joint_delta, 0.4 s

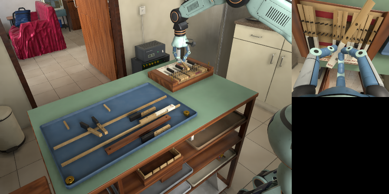R joints -2 54 57 -4 64 -63, 650 4 931, -1 -6 -100, 40 92 -6, 7, tips 0 -17 146, 6 6 144, -6 6 144. Torso joints 305. Base. Camera -158 784 1415, 70 -46 -55, -57 -82 -5

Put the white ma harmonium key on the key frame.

R538550432497511240493t500514494i489491492m511491493
